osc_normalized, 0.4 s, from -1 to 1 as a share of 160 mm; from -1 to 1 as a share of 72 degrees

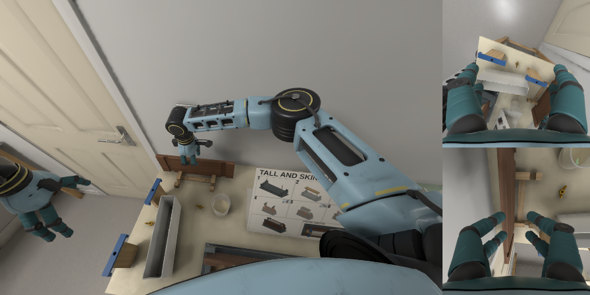R 511 16 1063, 11 -5 -99, -95 30 -11, 32, tips 19 -24 131, 19 24 131, -19 24 131, -19 -24 131. L 344 339 1176, 0 0 -100, 100 0 0, 112, tips 19 66 131, 19 -66 131, -19 -66 131, -19 66 131. Base. Head -13 50. Camera 128 -16 1571, 62 -15 -77, -23 -97 0

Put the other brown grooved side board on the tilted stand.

[0.109, -0.042, -0.068, 0.001, 0.006, -0.006, 0.43, 0.000, 0.000, 0.000, 0.000, 0.000, 0.000, 0.000, 0.000, 0.000, 0.000, 0.000, 0.000, 0.002, 0.001, -0.001, 0.000, 0.000, 0.000, -1.00, 0.000, 0.000, 0.000, 0.000, 0.000, 0.000, 0.000, 0.000, 0.000, 0.000, 0.000, 0.000, 0.000, 0.000, 0.000, 0.000, 0.000]
